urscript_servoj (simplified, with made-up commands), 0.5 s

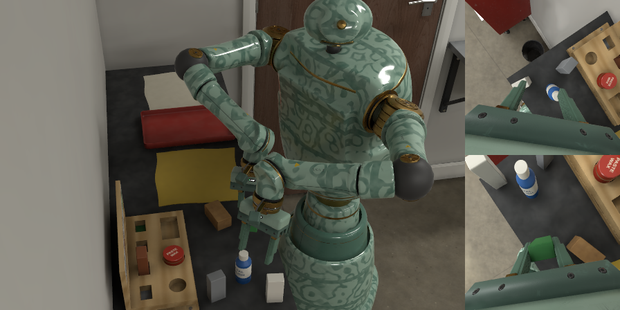R joints 110 2 -106 102 -119 75 -141, 423 95 933, 21 20 -96, 69 -73 0, 40. L joints 121 47 -115 111 109 -88 107, 524 245 984, 28 9 -95, 30 -95 -1, 64. Torso joints 290. Base. Camera 1139 990 2047, -46 -63 -63, -81 59 0
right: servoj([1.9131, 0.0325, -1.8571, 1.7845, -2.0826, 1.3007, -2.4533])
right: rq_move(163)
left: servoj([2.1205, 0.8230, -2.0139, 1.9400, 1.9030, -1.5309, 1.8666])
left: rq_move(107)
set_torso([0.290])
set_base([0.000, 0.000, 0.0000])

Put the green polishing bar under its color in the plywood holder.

right: servoj([1.9496, 0.1390, -1.8528, 1.7040, -2.0785, 1.3997, -2.3346])
right: rq_move(177)
left: servoj([2.1219, 0.8237, -2.0136, 1.9402, 1.9042, -1.5320, 1.8663])
set_base([0.000, 0.000, -0.0001])
